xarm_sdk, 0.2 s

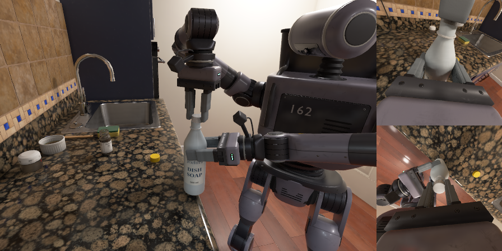R 415 -268 255, 0 0 -100, 13 -99 0, 30. L 417 -269 156, 26 -94 -22, -97 -26 -1, 62. Camera 825 -37 425, -78 -49 -39, -54 84 3
right.set_servo_cartesian([415.1, -267.8, 255.5, -179.8, -0.2, 7.2])
right.set_gripper_position(267)
left.set_servo_cartesian([417.2, -269.5, 156.4, -178.5, -77.3, -76.3])
left.set_gripper_position(557)

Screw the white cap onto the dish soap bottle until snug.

right.set_servo_cartesian([417.7, -269.4, 257.5, -179.8, -0.3, 7.2])
right.set_gripper_position(0)
left.set_servo_cartesian([416.9, -269.2, 157.0, -178.5, -77.4, -76.2])
left.set_gripper_position(471)
